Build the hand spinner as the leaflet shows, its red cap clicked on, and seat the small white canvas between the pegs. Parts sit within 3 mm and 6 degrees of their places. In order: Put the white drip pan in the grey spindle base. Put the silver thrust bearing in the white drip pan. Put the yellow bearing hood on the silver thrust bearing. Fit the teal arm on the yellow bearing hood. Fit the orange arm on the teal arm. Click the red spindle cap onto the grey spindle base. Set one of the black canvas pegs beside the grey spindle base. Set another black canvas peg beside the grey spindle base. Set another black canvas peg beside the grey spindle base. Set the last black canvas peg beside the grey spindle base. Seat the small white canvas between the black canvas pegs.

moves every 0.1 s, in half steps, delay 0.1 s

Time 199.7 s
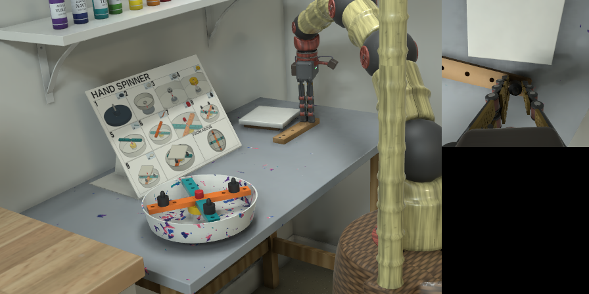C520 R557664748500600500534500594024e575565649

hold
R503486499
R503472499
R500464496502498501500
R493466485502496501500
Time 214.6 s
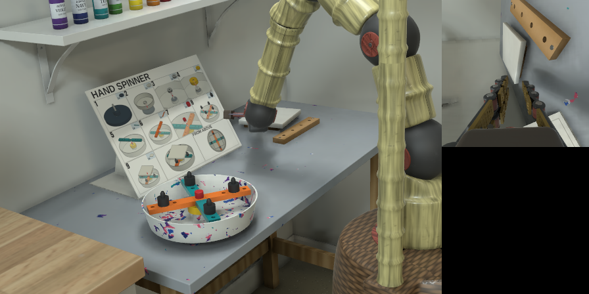C520 R517659724502535594496594465028e548545617

R530540545513514494500
R518526526508508496500
R509512510
Re486502516
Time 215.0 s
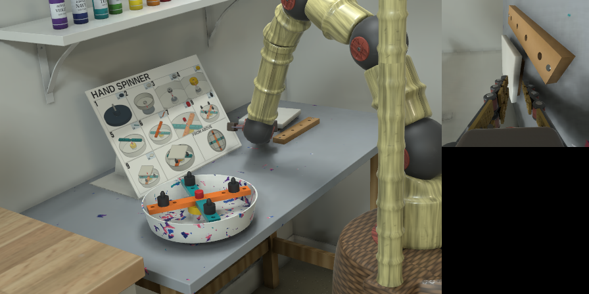C520 R521664731509530595497596471028e545553624

hold
R502502501
hold
R505504504
R508508512502502501500
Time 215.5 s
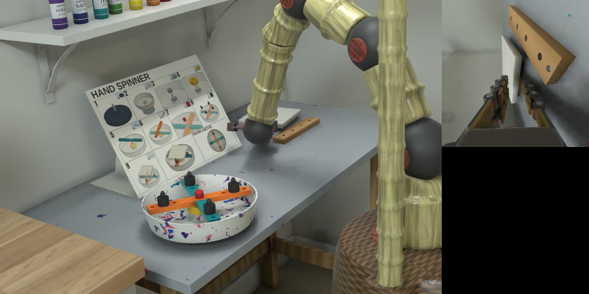C520 R521664731509530595497596471028e544553625

R511512517
R512510519
R513506518500500500500
R513504516
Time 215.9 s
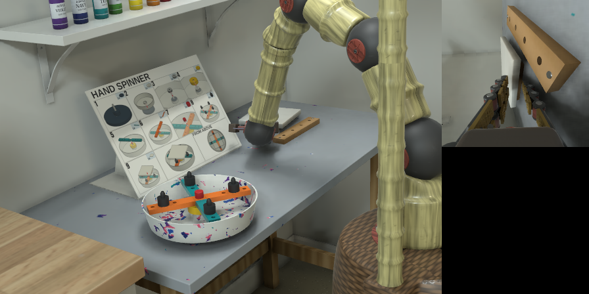C520 R522666734510529595497596471028e544555627

R512502515
R512500515
R508502512
R506502507
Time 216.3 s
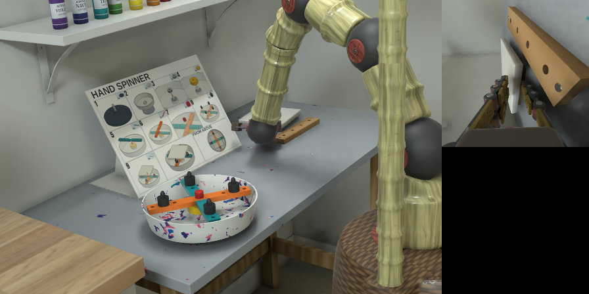C520 R524666738510529595497596471028e546556629

hold
R502500501500500500482
hold
hold
hold
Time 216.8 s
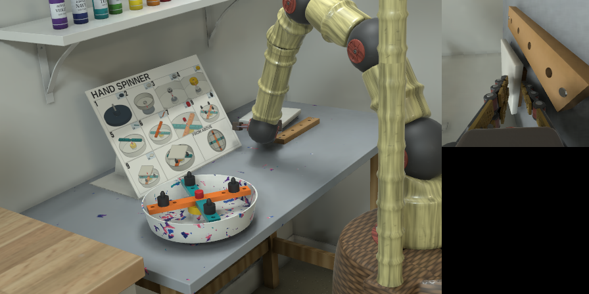C520 R525666738510529595497596471028e546556629

hold
hold
hold
hold
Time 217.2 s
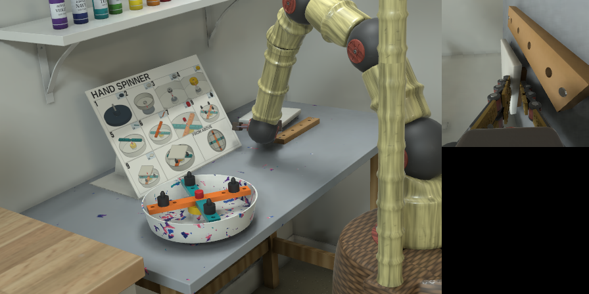C520 R525666739510529595497596471018e546556629

hold
hold
hold
hold
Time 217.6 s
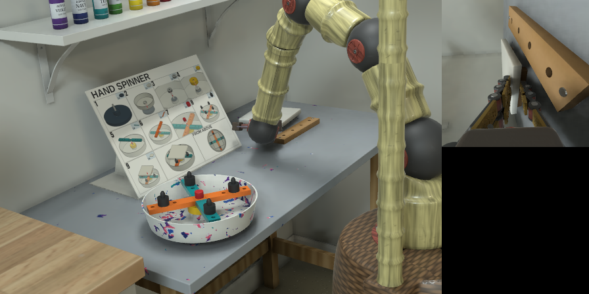C520 R525666739510528595497596472018e546556629

hold
hold
R503504499
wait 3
R503490499507500498500
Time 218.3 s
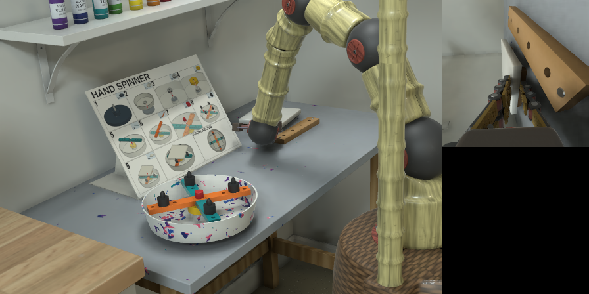C520 R525666738510528596497596472018e546556629

R503480497516500497500
R504470495524498498500
R507462488526494499500
R516458461517482500500
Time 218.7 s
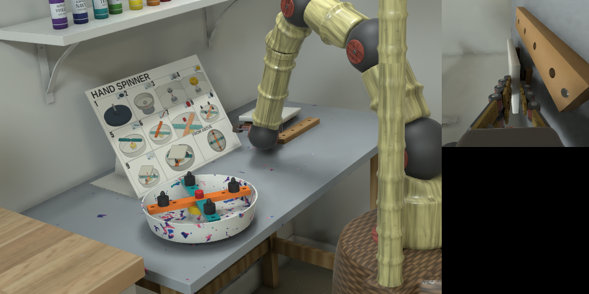C520 R525662738509516598498599485016e545558630

R524454434504470500492
R531452416498462499500
R532452407498456499500
R531454405498454499500
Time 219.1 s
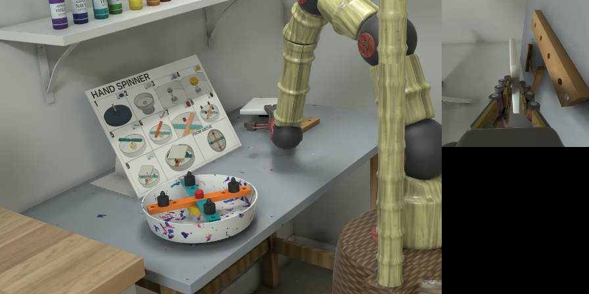C520 R529653725490512599501599488016e555548623

R528454402500454500500
R524454400500454500500
R519458398501452498500
R506464398499450497500
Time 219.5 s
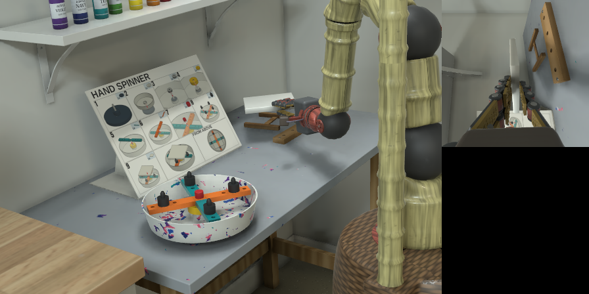C520 R535642701454513588506599488015e578533609

R494470400497450497500
R483478406497450497500
R476484410497450497500
R467488411499450497500
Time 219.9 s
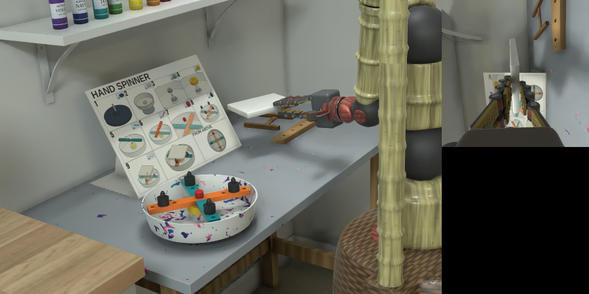C520 R532636680426517565513599489015e588527600

R463492410499450497500
R461494411499450497500
R460494413499450497500
R458496412500448500500
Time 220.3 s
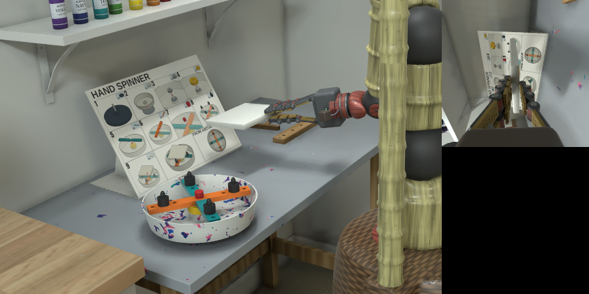C520 R523634661408519535518598493015e589525598

R458498412500448500500
R456500411499450502500
R457502409501450503500
R457504409501450503500
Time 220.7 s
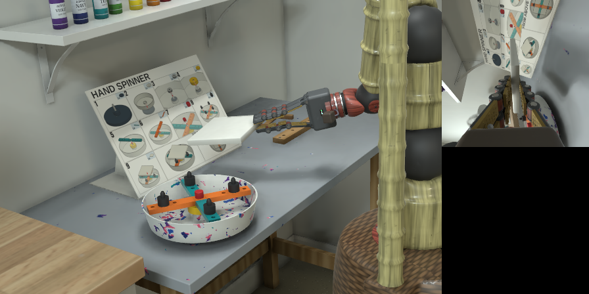C520 R515633644402520504520598499015e587525600

R457506409499450504500
R457510409499450504500
R457516407500450504500
R459518410498452506500
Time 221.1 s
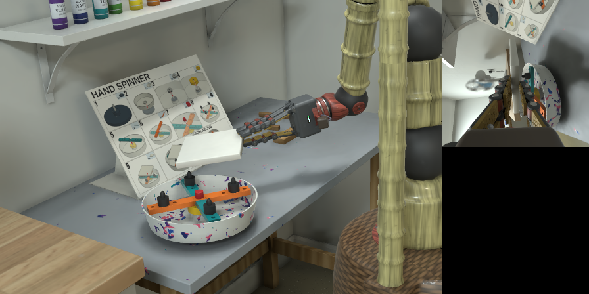C520 R505635624407518468517598505015e580528605

R463520416497456508500
R471518434497466508500
R481514453498478506500
R492508476499488504500
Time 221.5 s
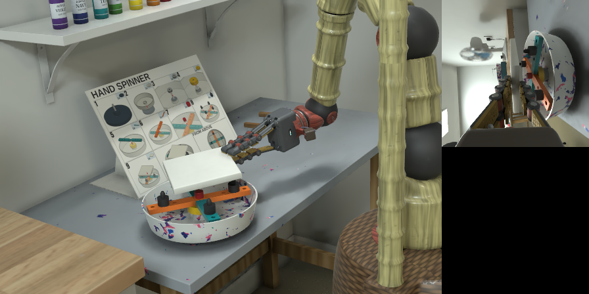C520 R497639605422513439510599508015e567534612

R498502493
hold
hold
R499506497501502498500
